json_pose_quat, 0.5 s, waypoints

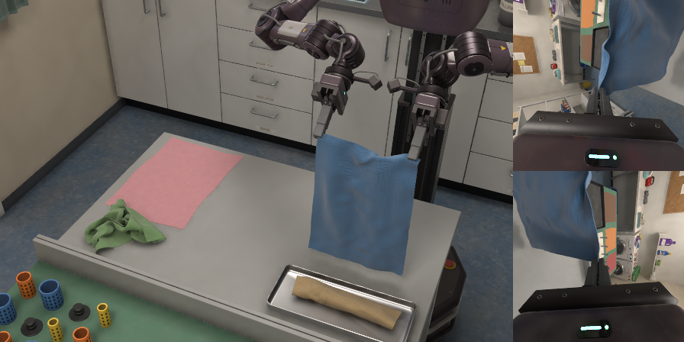R 609 -116 1212, 82 -1 -57, 57 0 82, 1. L 610 97 1213, 82 -1 -57, -57 0 -82, 2. Base. Camera 1772 272 2069, -71 -33 -62, -41 91 -1
{"right": {"position": [0.609, -0.116, 1.212], "rotation": [0.329, 0.627, 0.627, 0.324], "gripper": 0.001}, "left": {"position": [0.610, 0.097, 1.213], "rotation": [0.325, -0.626, 0.629, -0.328], "gripper": 0.002}, "base": [0.000, 0.000, 0.000]}

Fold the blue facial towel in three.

{"right": {"position": [0.615, -0.120, 1.208], "rotation": [0.330, 0.626, 0.627, 0.325]}, "left": {"position": [0.615, 0.102, 1.208], "rotation": [0.324, -0.626, 0.628, -0.328], "gripper": 0.000}}
